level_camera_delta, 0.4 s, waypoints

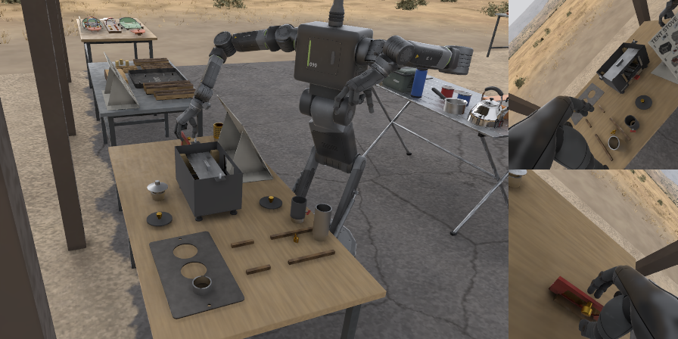R -283 793 1874, 9 100 4, -92 9 -38, 42, tips 15 19 124, 24 75 126, 7 76 125, -10 41 66, -22 39 60. L 344 438 1315, 0 100 0, 99 0 13, 96, tips 15 12 123, 24 -105 124, 6 -106 125, -10 -40 67, -22 -39 60. Base. Camera 883, 2 45 89, 100 -4 0

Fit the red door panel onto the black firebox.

R500503500500501501498t500502500i500499500m500499500r500500499l500500500 L500500499500499500500t500500500i500500500m500500500r500500501l500500500 B500500500
